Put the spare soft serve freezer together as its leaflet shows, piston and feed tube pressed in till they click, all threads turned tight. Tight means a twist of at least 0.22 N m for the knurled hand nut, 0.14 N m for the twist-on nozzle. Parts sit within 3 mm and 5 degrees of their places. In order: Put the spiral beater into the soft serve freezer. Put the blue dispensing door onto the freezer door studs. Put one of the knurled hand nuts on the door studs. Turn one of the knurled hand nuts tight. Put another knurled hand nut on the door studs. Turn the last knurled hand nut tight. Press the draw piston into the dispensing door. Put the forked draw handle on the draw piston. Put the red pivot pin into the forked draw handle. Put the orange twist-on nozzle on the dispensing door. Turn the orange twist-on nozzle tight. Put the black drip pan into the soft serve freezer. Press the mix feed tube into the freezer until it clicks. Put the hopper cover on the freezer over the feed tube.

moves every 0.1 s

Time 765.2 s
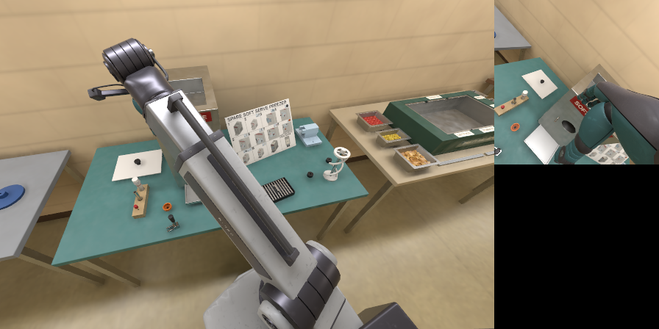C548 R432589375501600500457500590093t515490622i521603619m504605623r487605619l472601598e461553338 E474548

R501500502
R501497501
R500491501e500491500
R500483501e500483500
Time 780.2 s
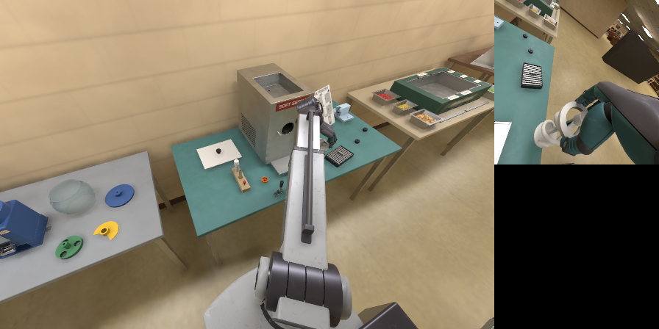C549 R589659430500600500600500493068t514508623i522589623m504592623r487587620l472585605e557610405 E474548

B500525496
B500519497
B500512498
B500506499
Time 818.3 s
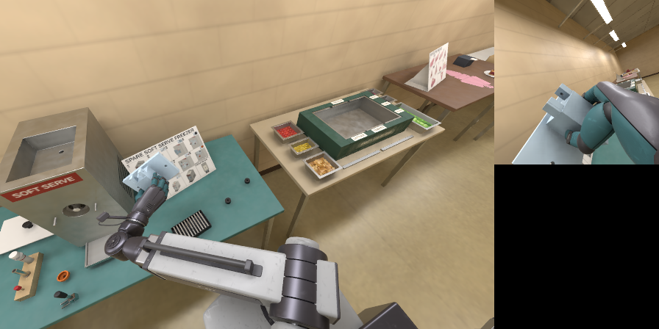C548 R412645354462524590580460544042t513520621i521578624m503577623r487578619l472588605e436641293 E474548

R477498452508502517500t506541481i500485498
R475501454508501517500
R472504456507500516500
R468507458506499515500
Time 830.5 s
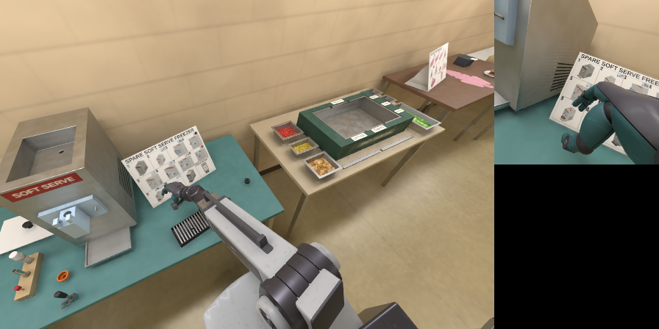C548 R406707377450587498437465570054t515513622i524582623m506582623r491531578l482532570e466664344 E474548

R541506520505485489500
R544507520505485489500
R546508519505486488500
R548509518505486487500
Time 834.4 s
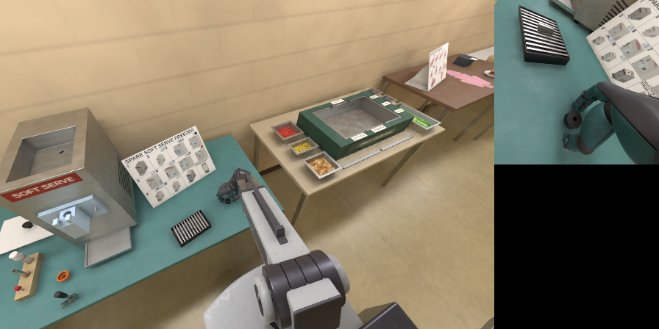C549 R476736391514599498403514519050t515515622i524580623m506580623r492532578l482532570e502671370 E474548

Ri500499500m500495500
Rm500495500
Rt500502500i500498500m500495500
Rm500495500
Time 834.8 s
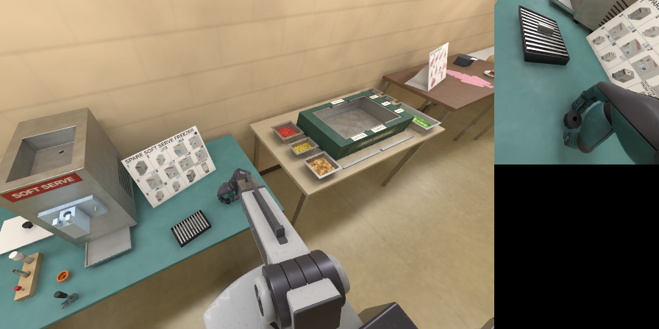C549 R476736391514599498403514519042t515519622i524578623m506573623r492532578l482532570e502671370 E474548

Rt500502500m500494500
Rt500504500i500496500m500494500
Rt500504500i500492500m500494500
Rt500504500i500492500m500494500
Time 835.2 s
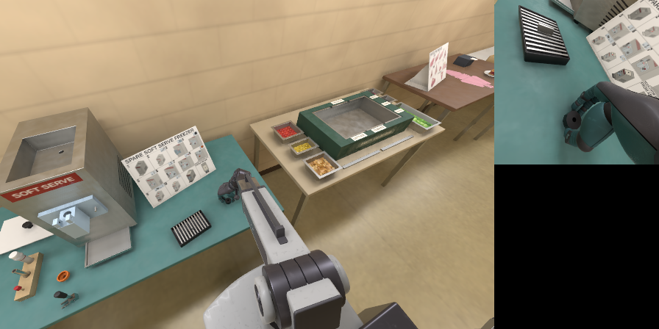C549 R476736391514599498403514519033t515522622i524573623m506566623r492532578l482532570e502671370 E474548

Rt500499500i500492500m500499500
Ri500492499
Ri500492499
Ri500493499
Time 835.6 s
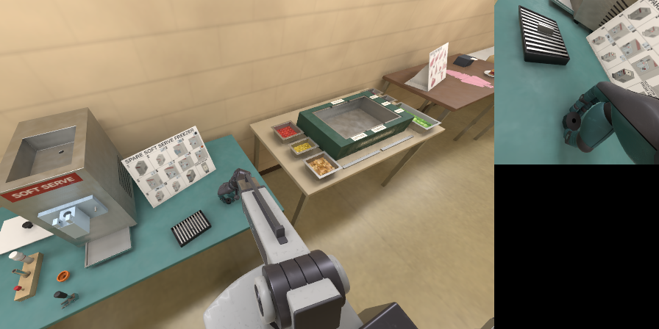C549 R476736391514599498403514519030t515520622i524564623m506565623r492532578l482532570e502671370 E474548

Rt501509499i499498500m500496499r500499499
Rt501514497i499498499m500494498r500499496l501500497
Ri499497499l502499496
Rt501513497i499493499m500493498r500499496
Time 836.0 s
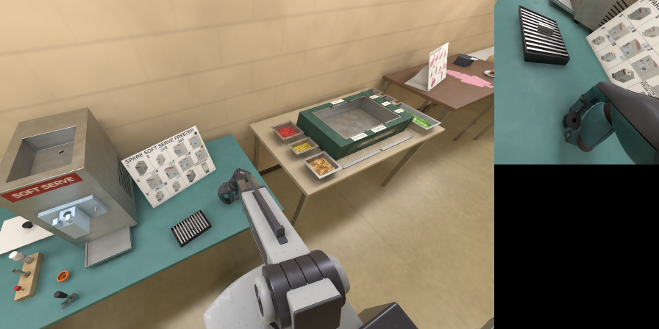C549 R476736391514599498403514519027t515523622i524565623m506564623r492531575l483531568e502671370 E474548

Rt501514497i498491498m500491497r500499496l502499496
Rt501516496i498490498r500499496l501499496
Rr500499496l501499496
R500498501i499492498r500499496l501500496
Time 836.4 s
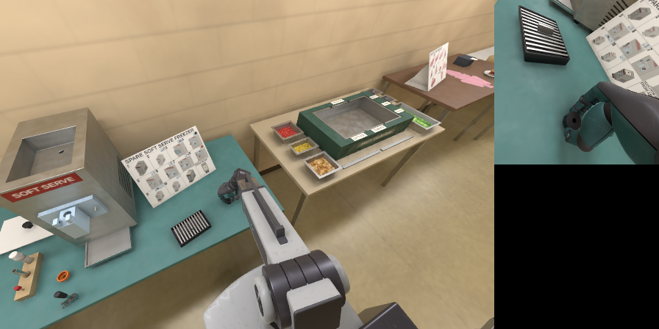C549 R476736391514599498403514519026t515522622i524563623m507564623r492530572l484530562e502671370 E474548

R500488501r500499496
R499477500500499499500r500499496l500500498
R494470497501494496500r500499496l500500498
R488468495503488493500
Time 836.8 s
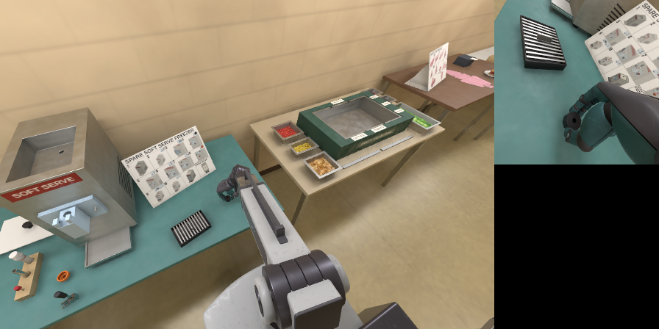C549 R475727391516599499403516516026t515522622i524563623m507564623r492528567l483530559e500664369 E474548

R479475490504482489500t502518495m499491496r500500496l500501499
R473483487505478485500t502520495i498490498m499490496l500501499
R468487484506476484500t502518495i498491498m499491496
R464486483507475484500t501516496i499492498m500491497r499501498
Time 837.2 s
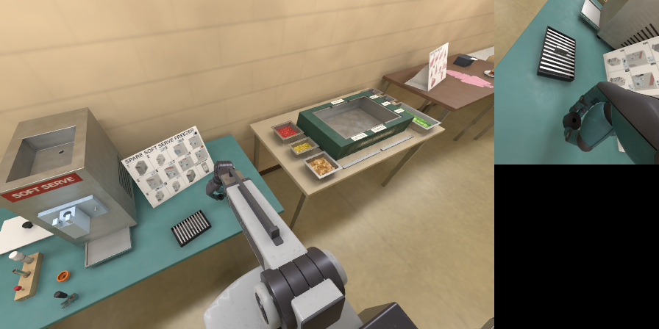C549 R467719387531594511406532492026t515523622i524564623m506563623r492528565l483531557e483654365 E474548

R461486480507476484500
R458485477507476484500
R456484474507477485500
R455484472507478486500
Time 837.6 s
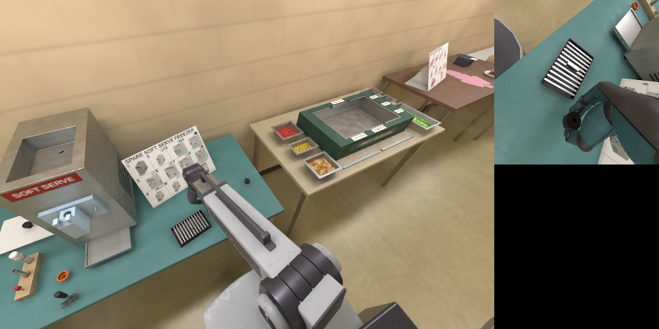C549 R448712378545581537426557464026t515523622i524563623m506563623r492529564l483531556e459648353 E474548

R457485470507480487500
R458485469508482488500
R459486467508483489500
R459487466508484490500
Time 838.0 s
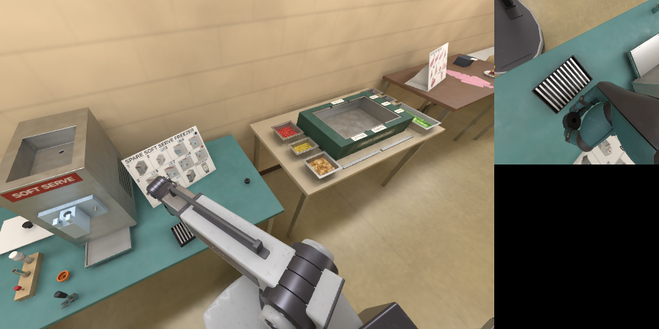C548 R430705365545567559450574455026t515523622i524563623m506563623r492529564l483531556e438645336 E474548

R460488465508485491500
R463488465508485492500
R463488463508486493500
R464489463508486494500
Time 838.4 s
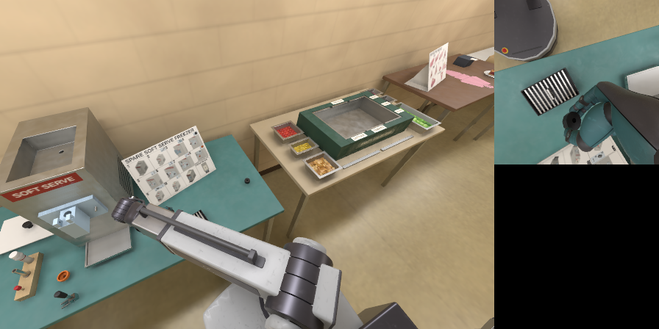C548 R413699350538553576470584456026t515523622i524563623m506563623r492529564l483531556e422643317 E474548

R465490461508486494500
R466490460508487494500t501518495i498492498m499490496
R467490460509487495500t501516496i498493498m499491496
R468491460509487496500
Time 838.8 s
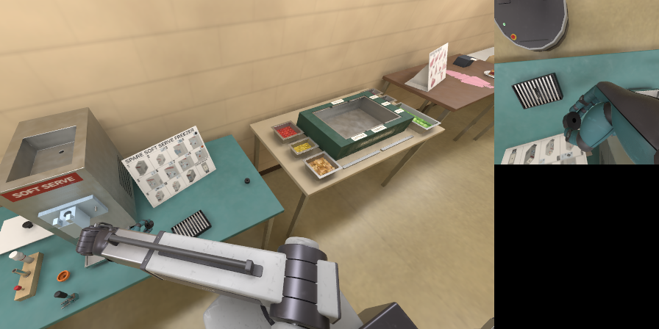C548 R398694334526540588486592463026t515523622i524563623m506563623r492529564l483531556e409643296 E474548

R468491460509487496500i499492498
R468491460509487496500
R467491461509486496500
R467491461509485496500t501517495
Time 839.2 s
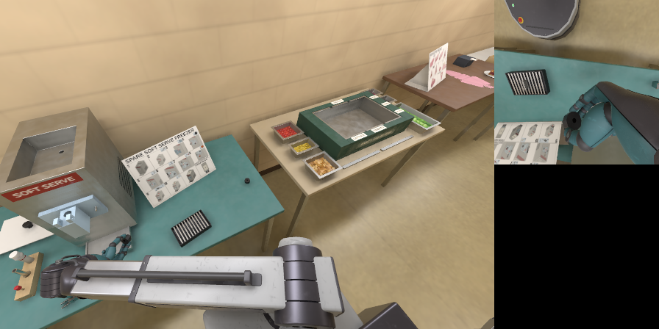C548 R383690317510526596498596474026t515523622i524563623m506563623r492529564l483531556e400645275 E474548

R465491463510484496500t501516496
R464491466511484496500t501518495i498491498m500490496
R460490470512483495500t501516496i498492499m500491497
R457489477512482494500t501518495i498491498m500490496
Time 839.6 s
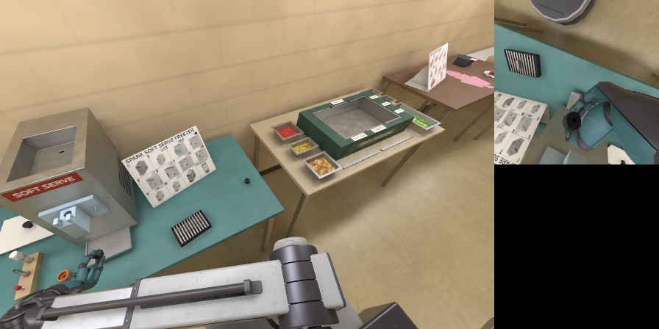C548 R366685302488511599509599490026t515523622i524564623m506564623r492529564l483531556e391647257 E474548

R455489490513482493500t501520494i498490497m500489495
R453488501514482491500t501522493i498488497m500488494
R454487514514483490500m499488495
R457486525513485489500i499489497
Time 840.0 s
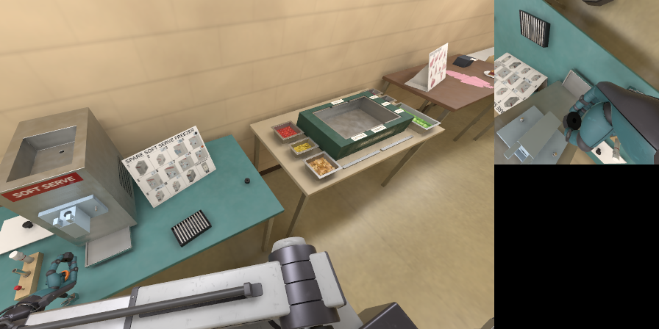C548 R346680300464495593521597513026t515523622i524563623m506563623r492529564l483531556e379651252 E474548

R462487535512487490500t502522493
R467488539511490491500
R476492537507494494500
R484496531503497497500
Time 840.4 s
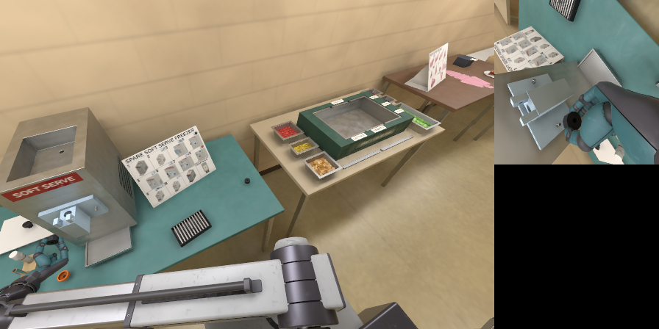C548 R331675314451488586531590531025t515523622i525563623m506564623r492529564l483531556e369652262 E474548

R493499519
Rt502519495i498491498m500489496
Rt501516496i498493498m500490496
hold
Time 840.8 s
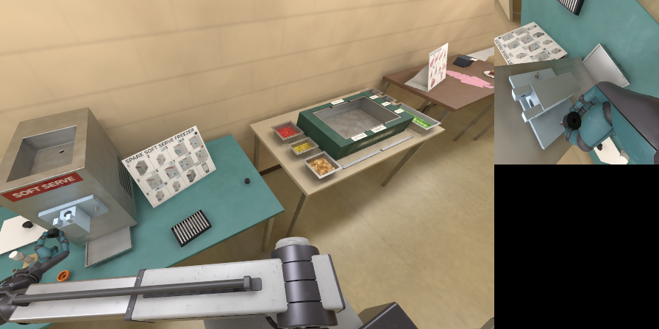C548 R329675318450487586531590531026t515523622i524563623m506564623r492529564l483531556e368652266 E474548

hold
hold
hold
R501499502
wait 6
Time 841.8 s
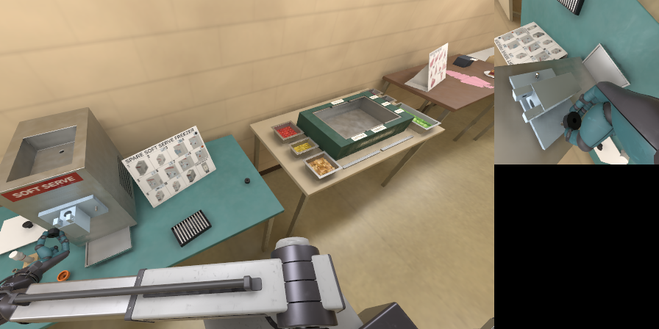C548 R329675319450487586531590531026t515523622i524563623m506564623r492529564l483531556e368652266 E474548

E508500
E531500
E564500
E597500
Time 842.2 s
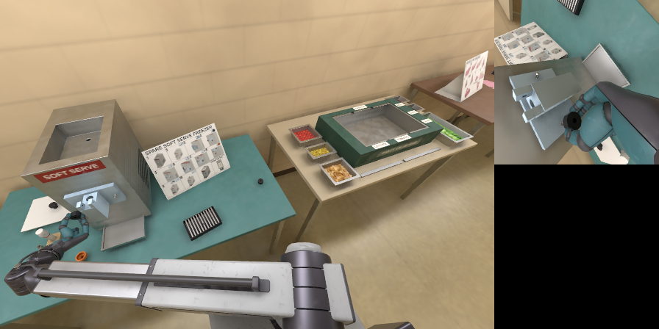C548 R338676332459487590534590528026t515523622i524563623m506564623r492529564l483531556e371653275 E483548

E620500
E629500
E620500
E595500
